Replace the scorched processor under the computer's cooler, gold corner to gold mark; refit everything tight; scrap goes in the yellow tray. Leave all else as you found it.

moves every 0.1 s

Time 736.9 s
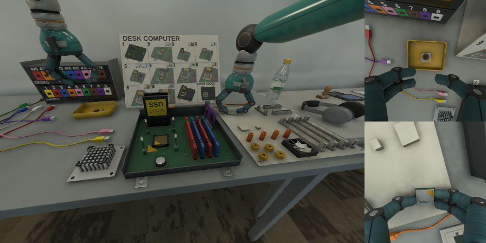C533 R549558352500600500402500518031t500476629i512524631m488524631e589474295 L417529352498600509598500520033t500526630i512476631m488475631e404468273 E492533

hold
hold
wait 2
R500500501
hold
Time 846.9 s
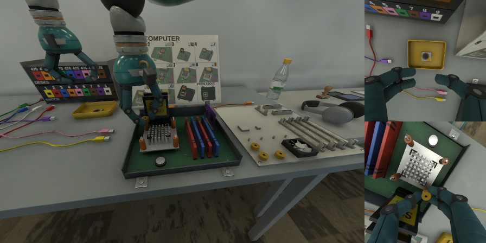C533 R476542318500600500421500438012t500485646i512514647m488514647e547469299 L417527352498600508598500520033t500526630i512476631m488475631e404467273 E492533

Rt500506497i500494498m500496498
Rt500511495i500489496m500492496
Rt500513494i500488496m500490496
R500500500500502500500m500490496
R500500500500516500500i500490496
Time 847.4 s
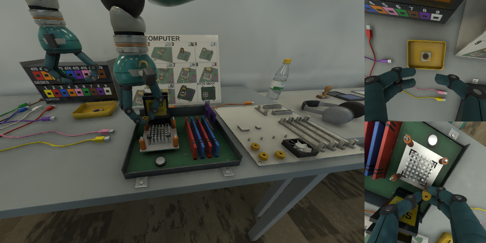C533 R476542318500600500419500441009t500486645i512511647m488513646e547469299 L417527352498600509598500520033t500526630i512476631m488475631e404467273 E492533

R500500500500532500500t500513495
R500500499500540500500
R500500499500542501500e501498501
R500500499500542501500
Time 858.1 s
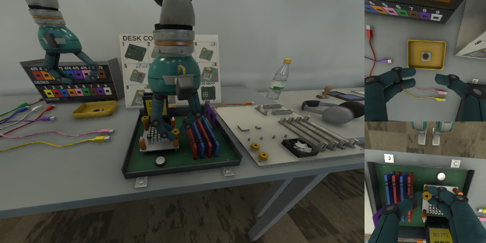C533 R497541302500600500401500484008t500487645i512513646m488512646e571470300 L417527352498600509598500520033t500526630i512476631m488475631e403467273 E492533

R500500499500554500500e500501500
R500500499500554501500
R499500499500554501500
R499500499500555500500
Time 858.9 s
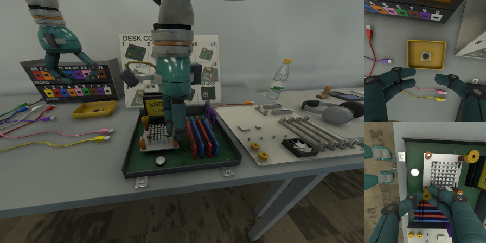C533 R497541301500600500487500599008t500487645i512512646m488512646e571474299 L417527352498600509598500520033t500526630i512476631m488475631e403467273 E492533

R499500501500554500500e498503500
R499500501500555501500
R499500501501555501500
R499500502500554500500
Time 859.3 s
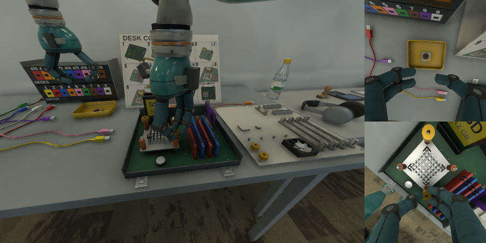C533 R496541301500600500563500578008t500487645i512512646m488511646e571476299 L417527352498600509598500520033t500526630i512476631m488475631e403467273 E492533

R500500502500550500500e499503499
R500500501500532500500
R500500501500512500500
hold
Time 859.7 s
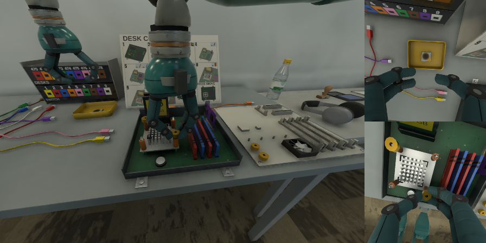C533 R496542302500600500592500540008t500487645i512512646m488512646e570477299 L417527352498600509598500520033t500526630i512476631m488475631e404467273 E492533

hold
R501500501501500500500t500513495i500491497m500490496
R501500501501497500500t500504498i500497499m500497499 L500500500
R501500500500478500500t500499500i500501500m500501500
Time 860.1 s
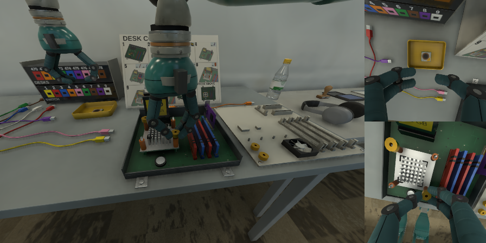C533 R496542302500600500591500541009t500487646i512513646m488512646e571477299 L417527352498600509598500520033t500526630i512476631m488475631e404467273 E492533

R501501500500457500500t500498500i500502500m500502500
R501501500500448499500t500498500i500503500m500504500
R501500500500446499500t500497500i500504500m500505500e499492501
R500500499500446499500t500498499i500503500
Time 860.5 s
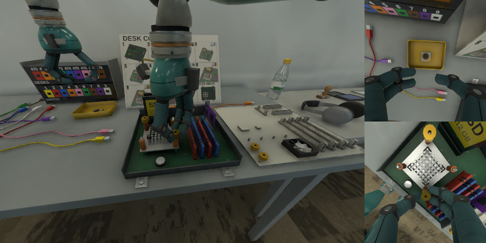C533 R497542302500600500543500590016t500483646i512516646m488515646e571475299 L417527352498600509598500520033t500526630i512476631m488475631e404467273 E492533

R501500499500446500500t500498499i500501500
R501500500499446500500
R501499501500446499500t500499500i500501500m500501500
R501500501500446499500e499493501
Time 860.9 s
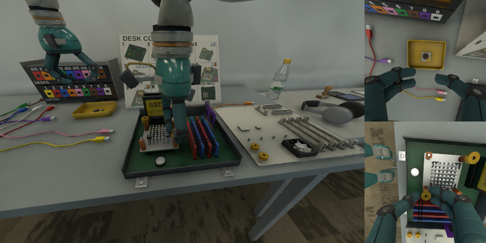C533 R497542302500600500475500597020t500481645i512517646m488517646e571473299 L417528352498600508598500520033t500526630i512476631m488475631e404467273 E492533

R501500500500446499500
R501500500500446500500
R501499501500446500500
R501500501500446499500
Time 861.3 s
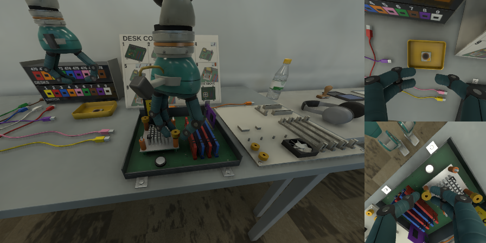C533 R497542302500600500409500540020t500481645i512518646m488518646e571471299 L417527352498600509598500520033t500526630i512476631m488475631e404467273 E492533

R500500501500446499500e498494501
R499500501500446499500
R499499502500446499500
R499500501500446499500
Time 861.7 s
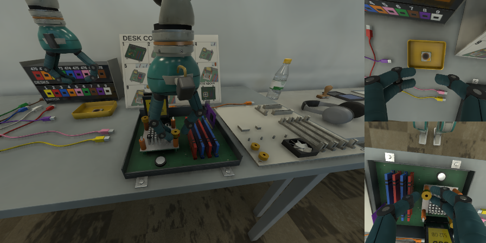C533 R497541302500600500404500472020t500481645i512518646m488518646e571469300 L417527352498600508598500520033t500526630i512476631m488475631e403467273 E492533

R500500500499446499500
R499500500499446500500e499495500
R499500501500445500500
R499500501501446500500
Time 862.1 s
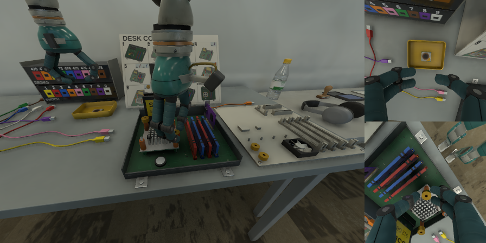C533 R497542303500600500463500407020t500481645i512518646m488518646e570468300 L417527352498600509598500520033t500526630i512476631m488475631e404467273 E492533

R499500500500446499500
R499499499500446499500
R499499500500446499500e498495501
R499500500500446500500
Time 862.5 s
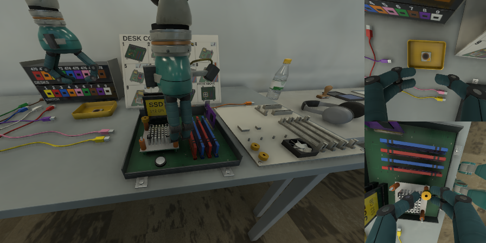C533 R496541302500600500541500409020t500481645i512518646m488518646e569467300 L417527352498600509598500520033t500526630i512476631m488475631e403467273 E492533

R499500500500445500500
R500500499500445499500
R500500499500450499500t500504500i500497500m500496500e498496500
R499500499500469500500i500496500
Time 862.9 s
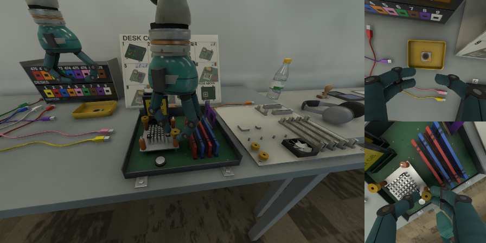C533 R496541302500600500593500464019t500481645i512518646m488517646e569466300 L417527352498600509598500520033t500526630i512476631m488475631e403467273 E492533

R499500500500488500500t500504500i500496500m500496500
R500500500t500504500i500496500m500495500
Rt500504500i500496500m500501500
R500500500t500499500i500495500m500501500
Rt500505498i500496499m500495498
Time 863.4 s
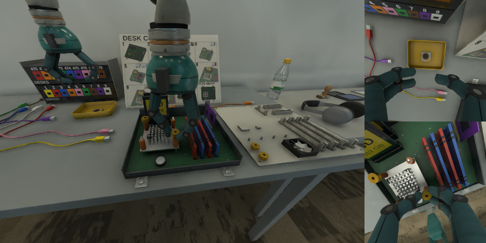C533 R496541302500600500597500474011t500486645i512512647m488514646e569465300 L417527352498600509598500520033t500526630i512476631m488475631e403467273 E492533

Rt500511495i500493496m500489496
Rm500491497
R500500500500504500500t500512495i500493497m500492497
R500500500500522501500
R501500501500542501500
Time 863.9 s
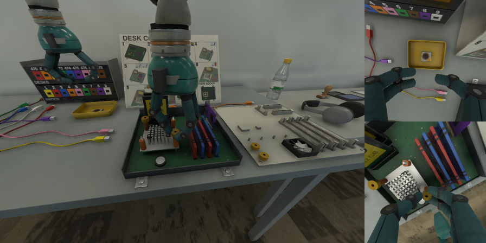C533 R496541302500600500592500461009t500487645i512512646m488513646e569466300 L417527352498600509598500520033t500526630i512476631m488475631e403467273 E492533

R501499501500552500500
R501500501500554500500e500500500
R501500500500554501500
R501499500500555501500
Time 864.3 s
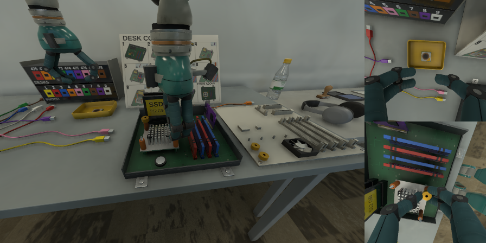C533 R497541303500600500529500404009t500487645i512512646m488513646e570467300 L417527352498600509598500520033t500526630i512476631m488475631e403467273 E492533

R501500500500554500500
R501500500500554500500e500500500
R501500500500554501500
R501500500500554501500
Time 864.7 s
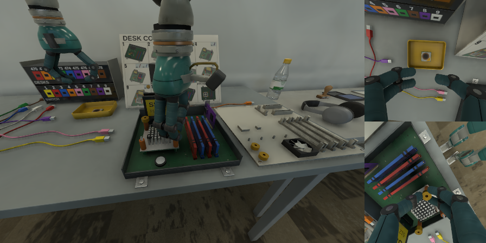C533 R497541303500600500460500408009t500487645i512512646m488513646e570468300 L417527352498600509598500520033t500526630i512476631m488475631e403467273 E492533

R500500499500554500500
R500500499500555500500
R500500499500555501500e501501500
R500500499500554501500t500512495i500491497m500490497
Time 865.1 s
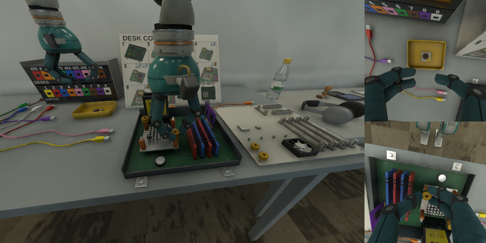C533 R497541302500600500406500466009t500487645i512512646m488513646e571469300 L417527352498600508598500520033t500526630i512476631m488475631e403467273 E492533

R500500499500554500500t500511495m500491497
R499500500500554500500t500513494i500490496m500490496
R499500500500554500500t500510496i500492497m500492497e500502500
R499500500500554501500t500511495m500491497
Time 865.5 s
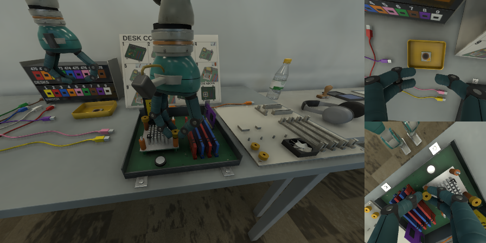C533 R497541302500600499414500552009t500487645i512512646m488513646e571471300 L417527352498600509598500520033t500526630i512476631m488475631e403467273 E492533

R499500500501554501500t500513494i500491496m500490496
R500500500500555500500t500515493i500490496m500489496
R499500500500555500500t500516493e499502499
R499500500500554500500t500513494i500491496m500491496
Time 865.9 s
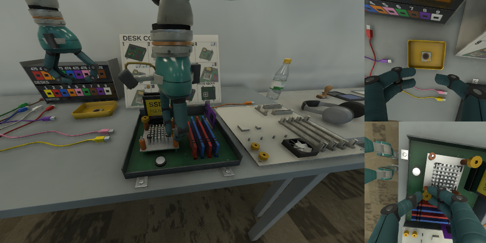C533 R497542301500600500478500597008t500487645i512512646m488513646e571473299 L417527352498600509598500520033t500526630i512476631m488475631e403467273 E492533

R499500501500554501500t500511495i500493497m500492497
R500500501500555501500t500513494i500491496m500491496
R500500501500554500500t500511495i500493497m500493497e500503500
R499500501500554500500t500513495i500492497m500491497
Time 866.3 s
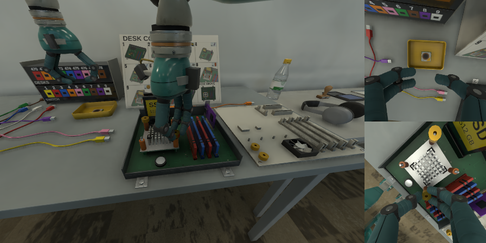C533 R496542301500600500555500584009t500487645i512512646m488513646e571475299 L417528352498600509598500520033t500526630i512476631m488475631e404467273 E492533

R500500501501554500500t500514493i500491496m500490496
R500500501501551500500t500512495i500493497m500492497
R500500501500532500500t500504498i500498499m500497499
R501500500500508500500t500499500i500501500m500501500
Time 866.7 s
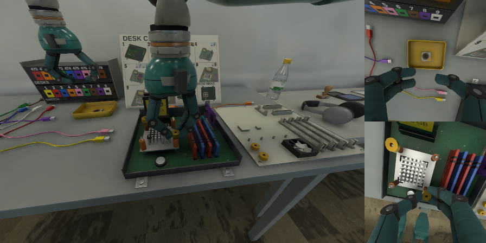C533 R496542302500600500592500540010t500486645i512512646m488513646e570477299 L417527352498600509598500520033t500526630i512476631m488475631e404467273 E492533

R501500500500479500500t500498500i500502500m500502500
R501500499500457500500t500497500i500503500m500503500e501492501
R501500499500448500500t500497500i500503500m500503500
R501499499500446499500m500503500
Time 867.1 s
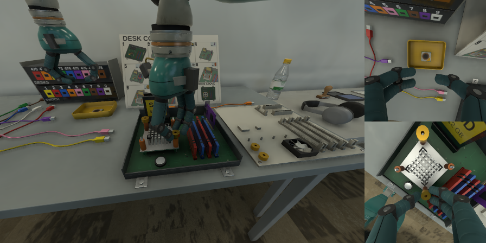C533 R497542302500600500552500585017t500482645i512515646m488516646e571475299 L417527352498600509598500520033t500526630i512476631m488475631e404467273 E492533

R501500499500446499500m500501500
R500500500500446500500i500502500m500501500
R500500500499446500500t500499500m500501500
R501500500500446499500e499492501
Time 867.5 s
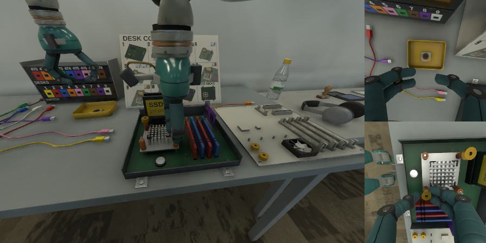C533 R497542301500600500475500597019t500481645i512517646m488517646e571474299 L417527352498600509598500520033t500526630i512476631m488475631e404467273 E492533

R501500501500446499500i500501500m500501500
R501500501500446499500
R501500501500446500500
R501500501500446500500
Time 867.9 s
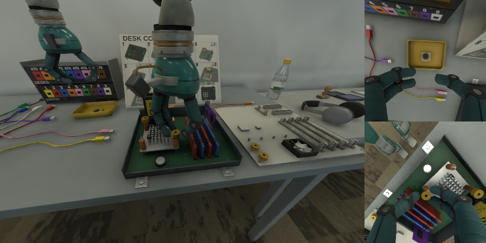C533 R497542302500600500413500549020t500481645i512518646m488518646e571471299 L417527352498600509598500520033t500526630i512476631m488475631e404467273 E492533

R501500501500446499500
R500500501500446499500e498493501
R499500501500445499500
R499499501500445499500
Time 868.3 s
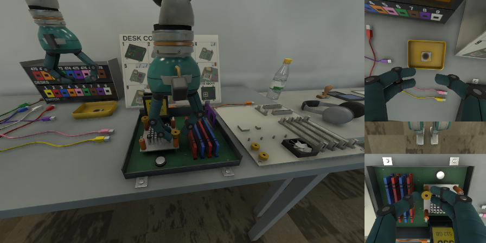C533 R497542302500600500402500481020t500481645i512518646m488518646e571469300 L417527352498600508598500520033t500526630i512476631m488475631e404467273 E492533

R500500500500446499500
R500500501500446500500
R499500501500445500500
R499500500500446499500e498495501
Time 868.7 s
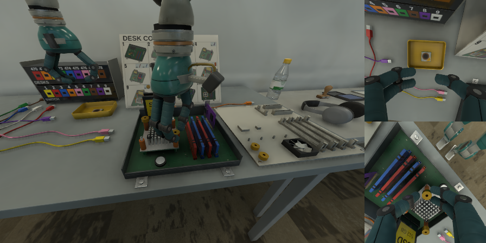C533 R497541303500600500445500416020t500481645i512518646m488518646e571469300 L417527352498600509598500520033t500526630i512476631m488475631e403467273 E492533

R499500500500446499500
R499500500500446499500
R499500500500445499500
R499500500500446499500e498496500
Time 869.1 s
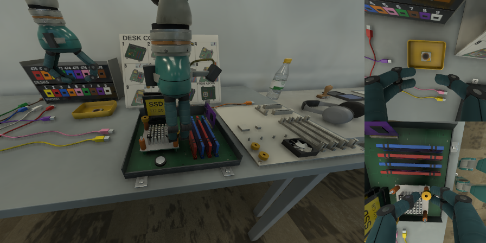C533 R497541302500600500532500405020t500481645i512518646m488518646e570467300 L417527352498600509598500520033t500526630i512476631m488475631e403467273 E492533

R499500500500446500500
R499500500500446500500
R499500499500446499500
R499500499500449499500t500504500i500497500m500496500e498496500
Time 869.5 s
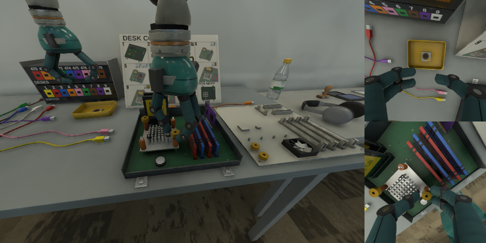C533 R496541302500600500590500456020t500481645i512518646m488518646e569466300 L417527352498600508598500520033t500526630i512476631m488475631e403467273 E492533

R500500499500468500500i500496500
Rt500504500m500496500
Rt500504500i500496500m500495500
Rt500504500i500496500
Rt500499500i500496500m500501500
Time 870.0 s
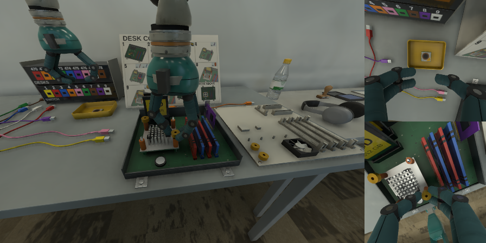C533 R496542302500600500597500474011t500485646i512513646m488514647e569466300 L417527352498600508598500520033t500526630i512476631m488475631e404467273 E492533

Rt500504498i500498499m500497498
Rt500510496i500494498m500492497
Rt500513495i500492497m500490497
R500500500500504500500m500491497
R500500501500522500500i500492497m500491497
R500500501500542500500
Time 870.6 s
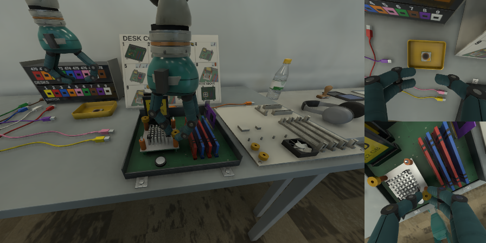C533 R496542302500600500592500461009t500487645i512512646m488513646e569466300 L417527352498600509598500520033t500526630i512476631m488475631e404467273 E492533

R501500501500552500500
R501500501500554501500e501500500
R501500501500555501500
R501500500500554501500
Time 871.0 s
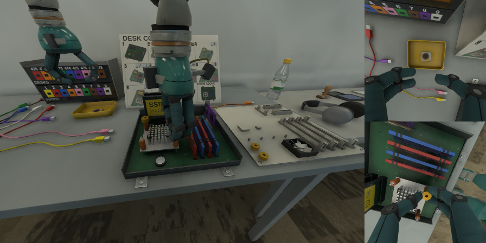C533 R496542302500600500538500407009t500487645i512512646m488513646e569467300 L417527352498600509598500520033t500526630i512476631m488475631e403467273 E492533

R501500500500554501500
R501500500500555500500e501501500
R501500500500554500500
R501500500500554500500
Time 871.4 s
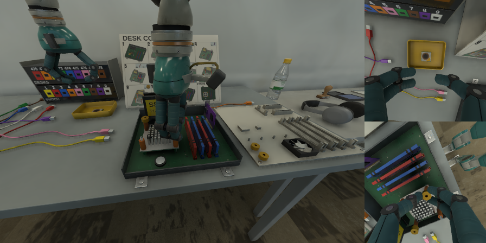C533 R497542302500600500460500408009t500487645i512512646m488513646e570468300 L417527352498600509598500520033t500526630i512476631m488475631e403467273 E492533

R501500500500554501500
R501500499500554501500e501501500
R500500499500554501500
R500500499500554500500
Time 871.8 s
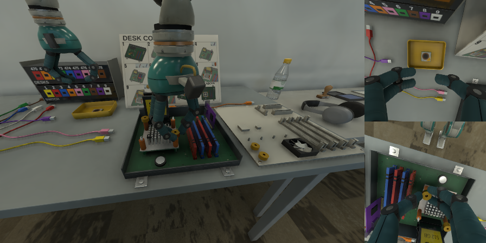C533 R497541302500600500406500465009t500487645i512512646m488513646e571469300 L417527352498600509598500520033t500526630i512476631m488475631e403467273 E492533

R500500499500554500500
R500500500500554500500
R500500500500555501500e500501499
R499500500500555501500
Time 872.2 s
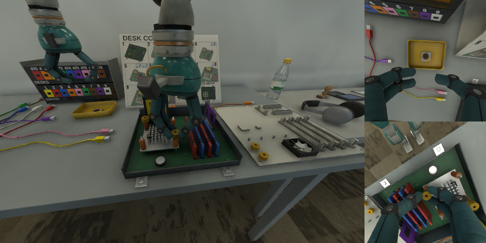C533 R497542302500600500410500543009t500487645i512512646m488513646e571471300 L417527352498600509598500520033t500526630i512476631m488475631e403467273 E492533

R499500500500554500500t500513495i500491496m500490496
R499500500500554500500t500514493i500489495m500488495
R499500500501555500500t500516493i500488495m500487495
R499500500501555501500t500515494i500490496m500489496e500503500
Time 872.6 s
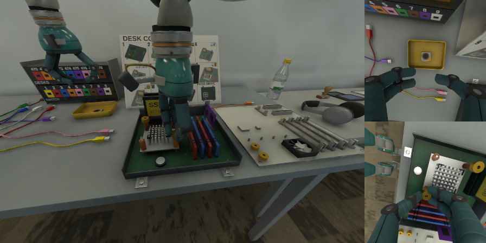C533 R497542301500600500468500595008t500487645i512512646m488512646e571473299 L417528352498600508598500520033t500526630i512476631m488475631e404468273 E492533

R499500500500554501500t500516492i500489495m500488495
R499500501500554501500t500514494i500491496m500490496
R499500501500554500500t500511495i500493497m500492497
R500500501500555500500e499503500
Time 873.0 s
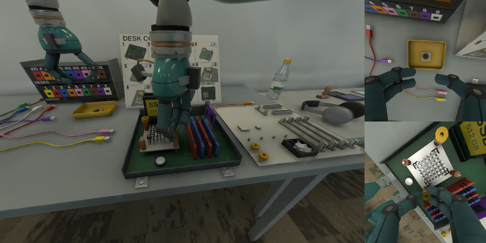C533 R496542301500600500537500593008t500487645i512512646m488512646e571475299 L417527352498600509598500520033t500526630i512476631m488475631e404467273 E492533

R500500501500554501500t500513494i500491496m500490496
R500500501500550501500t500510496i500493497m500493497
R500500501500532500500t500503499i500498499m500497499
R500500500500508500500t500499500i500501500m500501500
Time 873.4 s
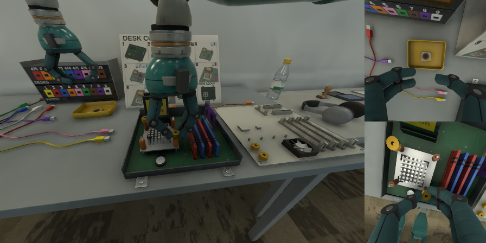C533 R496542302500600500591500541009t500486645i512512646m488512646e571477299 L417527352498600509598500520033t500526630i512476631m488475631e403467273 E492533

R500500500500480500500t500498500i500502500m500502500
R501500499500458499500t500497500i500503500m500503500e500493501
R501500499500447499500t500497500i500504500m500504500
R500500499500446500500m500504500
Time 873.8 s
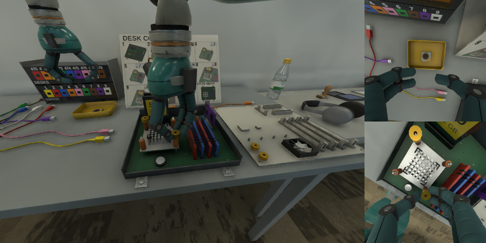C533 R496542302500600500560500580016t500482646i512515646m488515647e571475299 L417527352498600509598500520033t500526630i512476631m488475631e403467273 E492533

R501500499500446500500
R501500500500446500500t500499500e500492501
R501500500500445499500i500501500
R501500501500446499500
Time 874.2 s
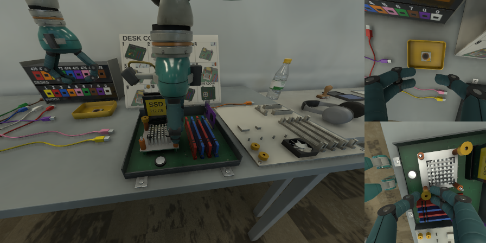C533 R497542301500600500485500599020t500481646i512517646m488518647e571473299 L417527352498600508598500520033t500526630i512476631m488475631e403467273 E492533

R501500501500446500500
R501499501500446500500
R501499500500446499500
R500500501500446499500e498493501
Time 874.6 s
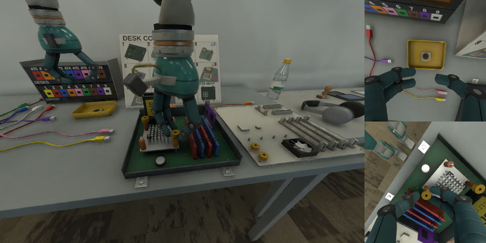C533 R497541302500600500419500558020t500481646i512518646m488518647e571471299 L417527352498600509598500520033t500526630i512476631m488475631e403467273 E492533

R500501501500446499500
R500500501500446499500
R500500501500445500500
R500500501500445500500
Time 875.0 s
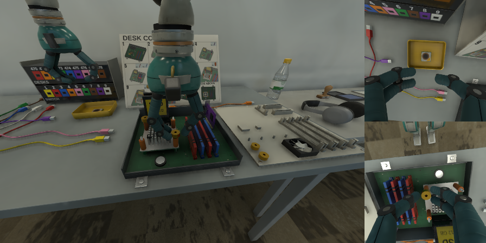C533 R497541302500600500402500481020t500481646i512518646m488518647e571470300 L417527352498600509598500520033t500526630i512476631m488475631e403467273 E492533

R500500501500446499500
R499500501500446499500e497494500
R499500501500446499500
R499500500500446499500
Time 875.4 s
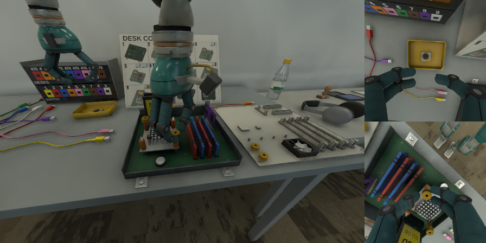C533 R497542303500600500445500417020t500481646i512518646m488518647e570468300 L417527352498600509598500520033t500526630i512476631m488475631e404467273 E492533

R499501500500445499500
R499500500500446500500
R499499500500446500500e499495501
R499499500500446499500
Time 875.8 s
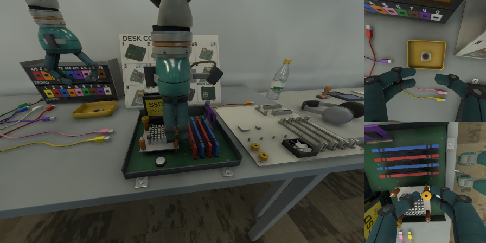C533 R497542302500600500522500402020t500481646i512518646m488518647e570467300 L417527352498600509598500520033t500526630i512476631m488475631e403467273 E492533

R499500500500446499500
R499500499500446499500
R500500499500445500500
R500500499500449500500t500505500i500497500m500496500e499496500
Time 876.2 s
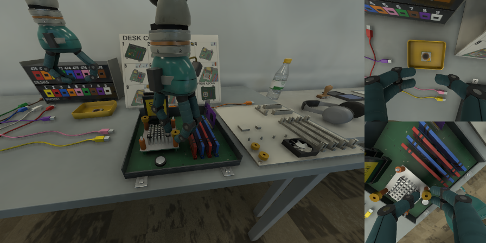C533 R496541302500600500586500448020t500481646i512518646m488518647e569466300 L417527352498600509598500520033t500526630i512476631m488475631e403467273 E492533

R500500500500468500500i500496500m500495500
Rt500506500m500495500
Rt500506500i500496500m500495500
R500500500t500500499i500496501m500500499
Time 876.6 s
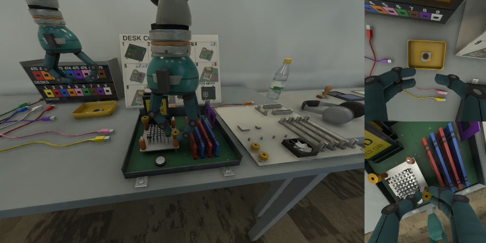C533 R496541302500600500597500474012t500486646i512514646m488515647e569465300 L417527352498600509598500520033t500526630i512476631m488475631e403467273 E492533

Rt500500499i500496500m500500499
Rt500507498i500498499m500495499
Rt500513495i500495497m500491497
Rt500515494i500493496m500489496
R500500500500504500500i500492496
